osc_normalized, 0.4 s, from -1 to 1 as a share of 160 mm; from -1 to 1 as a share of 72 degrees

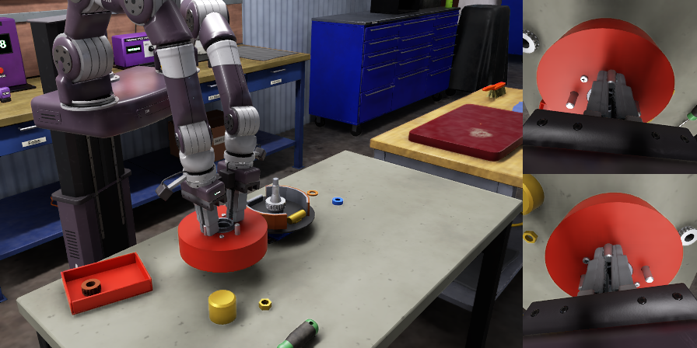R 380 -222 125, 3 13 -99, -94 35 1, 11. L 408 -147 126, -5 -11 -99, 94 -35 -1, 11. Base. Camera 869 -1058 668, -36 84 -40, 92 39 -1

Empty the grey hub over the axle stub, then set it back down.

[-0.002, -0.026, -0.276, 0.000, 0.000, 0.000, 0.99, -0.004, -0.028, -0.284, 0.000, 0.000, 0.000, 0.99, 0.000, 0.000, 0.000]
